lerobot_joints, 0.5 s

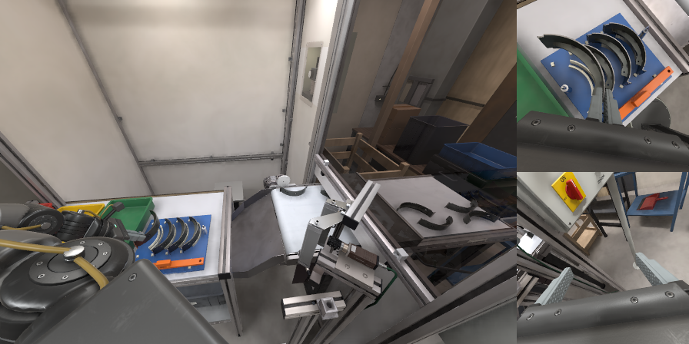R joints -44 4 39 136 -40 -23 -131, 291 -393 70, 86 1 -50, -14 -96 -25, 110. L joints 67 124 -116 113 -12 9 -113, 189 637 116, 54 -9 -84, -15 -99 1, 5. Torso joints 897. Base. Head 34 36. Camera 122 50 695, 67 46 -58, 56 -83 0
{"right_j1.pos": -43.7, "right_j2.pos": 4.3, "right_j3.pos": 38.5, "right_j4.pos": 135.6, "right_j5.pos": -40.4, "right_j6.pos": -22.5, "right_j7.pos": -130.6, "right_grip.pos": 100, "left_j1.pos": 66.5, "left_j2.pos": 123.9, "left_j3.pos": -116.4, "left_j4.pos": 113.5, "left_j5.pos": -12.3, "left_j6.pos": 9.5, "left_j7.pos": -112.7, "left_grip.pos": 4, "t1.pos": 897.4, "forward.pos": 0.0, "left.pos": 0.0, "turn_left.pos": 0.0, "pan.pos": 34.4, "tilt.pos": 35.5}

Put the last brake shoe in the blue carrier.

{"right_j1.pos": -43.7, "right_j2.pos": 4.2, "right_j3.pos": 38.5, "right_j4.pos": 135.6, "right_j5.pos": -40.4, "right_j6.pos": -22.5, "right_j7.pos": -130.7, "right_grip.pos": 100, "left_j1.pos": 66.9, "left_j2.pos": 124.1, "left_j3.pos": -118.3, "left_j4.pos": 111.2, "left_j5.pos": -10.9, "left_j6.pos": 11.0, "left_j7.pos": -114.4, "left_grip.pos": 0, "t1.pos": 897.4, "forward.pos": 0.0, "left.pos": 0.1, "turn_left.pos": 0.0, "pan.pos": 34.2, "tilt.pos": 35.6}
